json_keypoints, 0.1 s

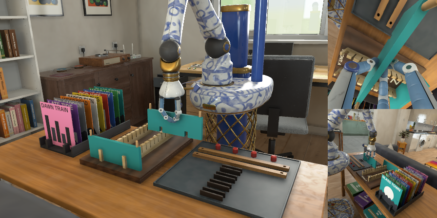R 434 -14 150, -2 1 -100, 100 1 -2, 7, tips 0 -16 147, 7 7 143, -6 7 144. Base. Camera 1284 512 502, -79 -53 -30, -54 84 -4
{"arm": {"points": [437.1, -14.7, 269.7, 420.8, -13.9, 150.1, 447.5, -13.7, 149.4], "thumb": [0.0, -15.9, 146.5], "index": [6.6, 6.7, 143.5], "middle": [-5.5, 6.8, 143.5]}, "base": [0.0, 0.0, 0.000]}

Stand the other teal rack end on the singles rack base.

{"arm": {"points": [406.1, -57.6, 271.4, 391.7, -57.1, 151.9, 412.0, -56.9, 151.2], "thumb": [0.0, 0.3, 138.2], "index": [-4.1, -2.6, 135.6], "middle": [5.5, -2.7, 135.6]}, "base": [-0.1, 0.0, 0.000]}
